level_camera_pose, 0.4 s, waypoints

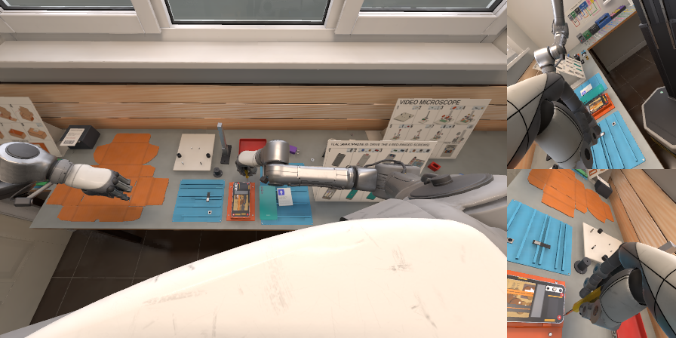R -28 694 382, 0 100 4, -90 -2 43, 4, tips 17 38 134, 26 59 135, 8 58 135, -11 38 70. L -407 556 218, 17 98 0, -98 17 0, 0, tips 23 -48 87, 19 -52 135, 6 -47 80, -11 -44 71. Base. Head -18 60. Camera 829, 0 87 50, 100 0 0
R493674345500600504410498543004t500500500i500500500m500500500r500500500 L398639304517598500402517500000t500500500i500500500m500500500r500500500 B500500500 E500500

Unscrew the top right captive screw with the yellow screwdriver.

R494674346501600506418498557000t503517494i498491496m499490495 Li499500500 E501500
